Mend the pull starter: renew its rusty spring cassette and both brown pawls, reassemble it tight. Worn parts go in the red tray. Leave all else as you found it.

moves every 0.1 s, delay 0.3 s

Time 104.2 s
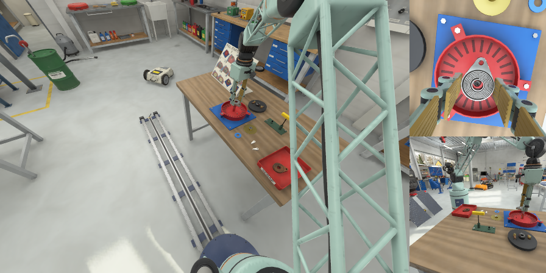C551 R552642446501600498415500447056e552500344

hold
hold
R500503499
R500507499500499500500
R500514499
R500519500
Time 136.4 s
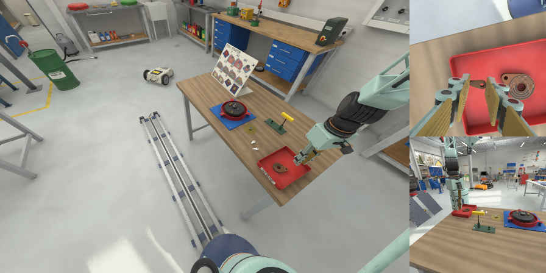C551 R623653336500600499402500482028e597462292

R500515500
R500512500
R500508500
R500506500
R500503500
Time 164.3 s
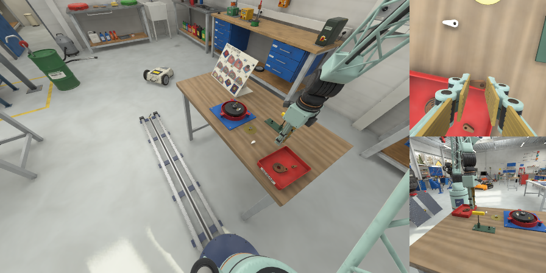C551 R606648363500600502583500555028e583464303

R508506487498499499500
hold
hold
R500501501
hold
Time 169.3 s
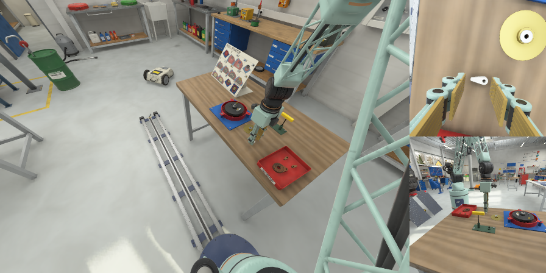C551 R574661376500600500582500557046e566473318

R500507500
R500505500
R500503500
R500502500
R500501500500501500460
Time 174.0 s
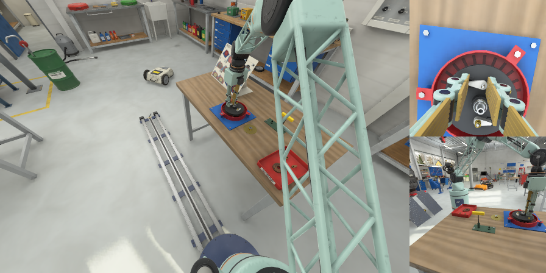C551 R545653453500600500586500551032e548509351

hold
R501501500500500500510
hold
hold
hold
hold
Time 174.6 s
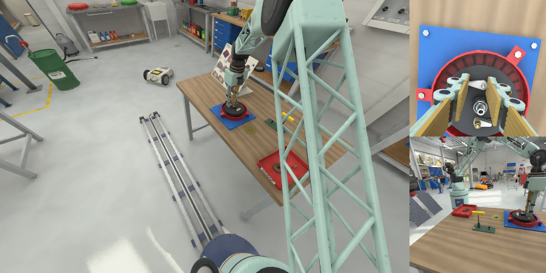C551 R545653453500600500586500551033e548510351

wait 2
R500496500
R500491500
R500486500
R501483500500500500482
R507480503
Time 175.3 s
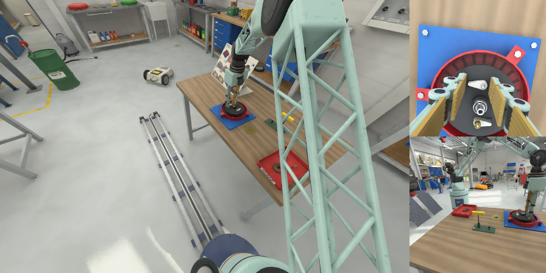C551 R545653453500600500586500551042e548509350

R515478507
R524487512
R528499513499499500500
R523510511
R513514506
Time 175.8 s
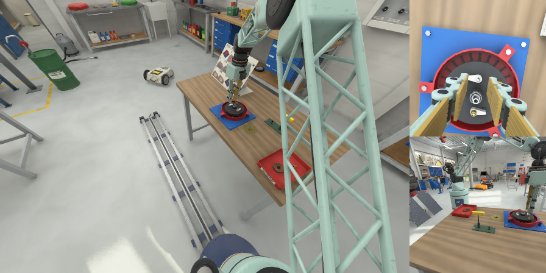C551 R548644454500600501586499551029e550506348

R504510503
R501504501
hold
hold
R501508500
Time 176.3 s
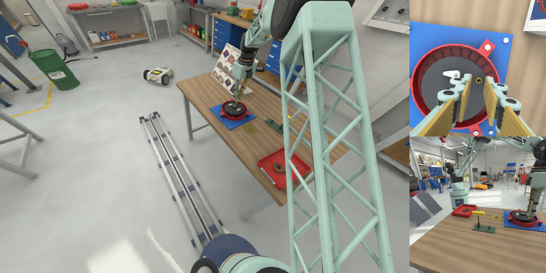C551 R557646459500600499586500552024e555512352

R502514500
R501516500
R500511500
R500506500
R500505500
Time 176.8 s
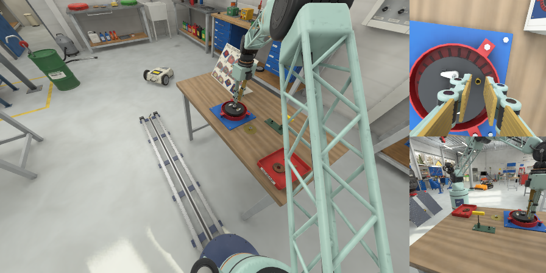C551 R557649459500600500586500552024e555513353

R500503500
R500503500
hold
R500501500500500500476
hold
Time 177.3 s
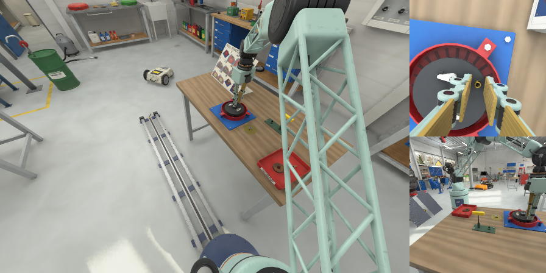C551 R557653459500600500586500552024e555515354

hold
hold
hold
hold
hold
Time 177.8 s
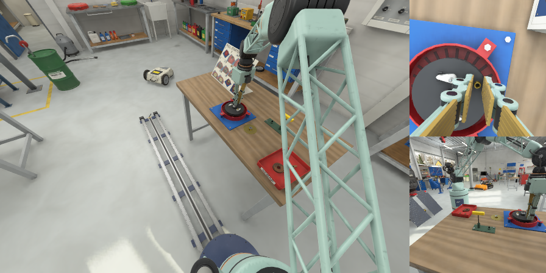C551 R558654459500600500586500552011e555515354

hold
R500496500
R500491500
R500485500
R498482499
R489478493
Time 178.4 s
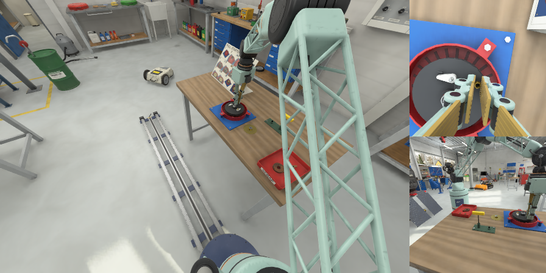C551 R558652459500600500586500552010e555514354

R480478488
R476487485
R479499488
R488505493
hold
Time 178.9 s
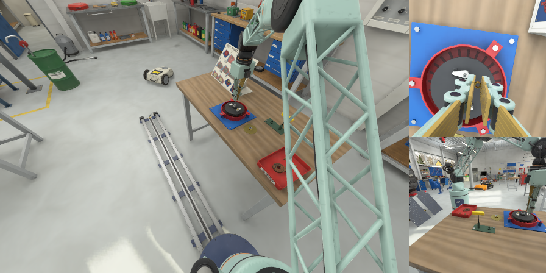C551 R552643456500600501586499552010e553508350

R500500500
hold
R500501500
R498504502
R497509504
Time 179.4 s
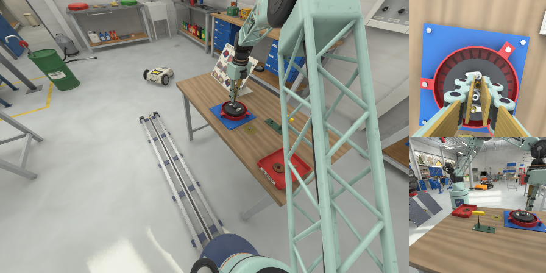C551 R548644453501600500586500552010e549505348

R498513504
R499512503
R499509501
R499508500
R500506500501500500500
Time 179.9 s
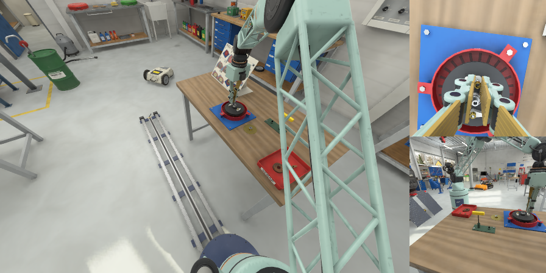C551 R547648454501600499586500552010e549508350

R500506500
R500504500
R500503500
hold
hold
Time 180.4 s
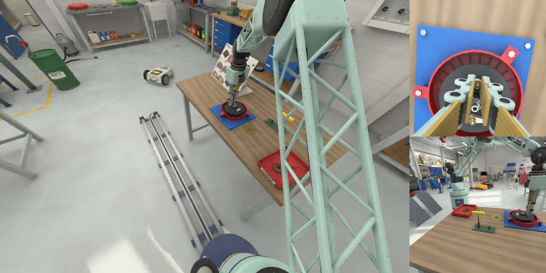C551 R547651454500600500586500552010e549510351

R500501500500500500510
hold
hold
hold
hold
hold
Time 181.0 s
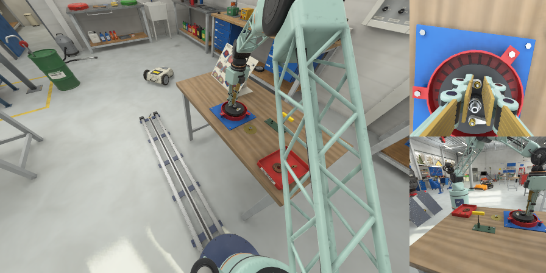C551 R547652454500600500586499552021e549510351

R500498500
R500495500
R500490500
R501486499500499500523
R504478492500493500500
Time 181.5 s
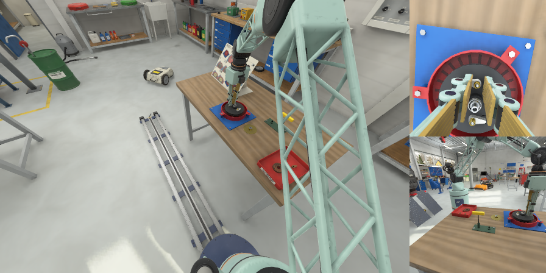C551 R547651454500600500586499552021e549510351

R509472484500486500500
R516476472500482500500
R522487462499480500500
R525500456498480500500
R525505456498480500500
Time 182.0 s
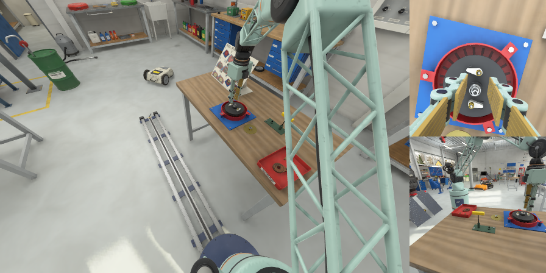C551 R549641450501600501578499563043e550503346

R524511457498480500500
R525515457498480500500
R524518458498480500500
R523521459499480500500
R522524461499480499500
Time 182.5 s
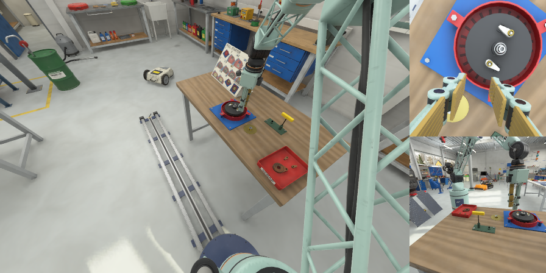C551 R564644426500600501547499588044e558486332

R520527464498481499500
R515526474498484499500
R509522485498489500500
R503512493499494500500
R501505498
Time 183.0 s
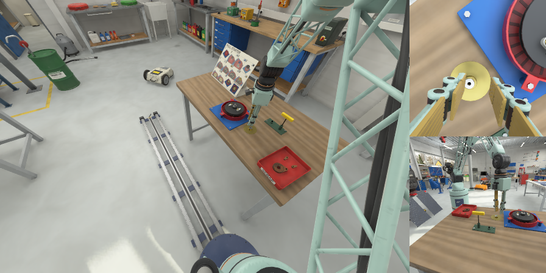C551 R574655408500600501516499599044e565482328

hold
hold
R500502501
R500504501
R501508501
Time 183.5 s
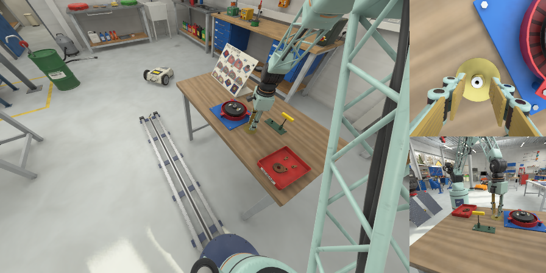C551 R575660405500600501508499600044e566484330

R501510500
R500509500
R500506500
R500504500
R500503500
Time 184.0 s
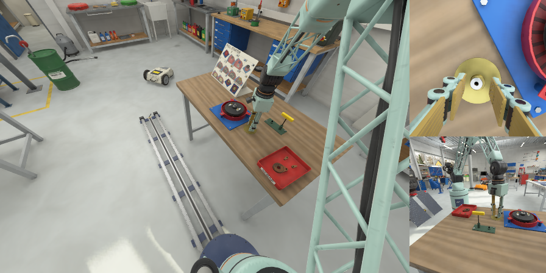C551 R576663406500600500508500600044e567486332

hold
R500501500
R500501500500500499460
R500501500500500500460
R499500500500500500460
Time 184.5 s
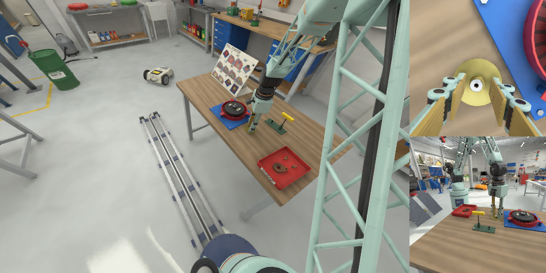C551 R576665406500600500508500600044e567487333

R500500500500500500468
hold
hold
hold
hold
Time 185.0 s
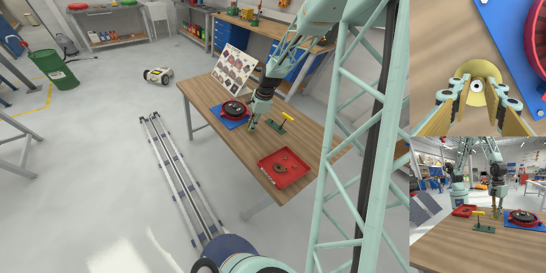C551 R575665406500600500508500600027e567487333

R501498500
R500494501500499500500
R498480504500492500500
R494466510500485500500
R489459519500480500500
R484463529499478500500
R479471537499477500500
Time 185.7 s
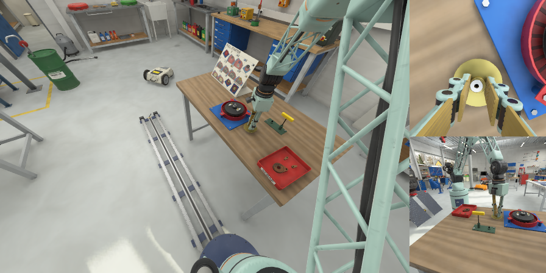C551 R574657408500600501497499600027e565484330

R476477541500478500500
R475485544501478500500
R475489545501477500500
R475494546501477500500
R475497545502478501500
